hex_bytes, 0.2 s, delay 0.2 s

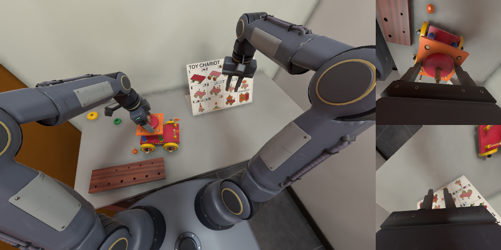R 184 398 463, 0 100 0, -98 0 21, 26. L -170 502 366, 23 97 8, -32 0 95, 90. Base. Camera 669, 0 82 57, 100 0 0

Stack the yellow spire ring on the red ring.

800800800800800800C427EE8047A28008008002FB800800800
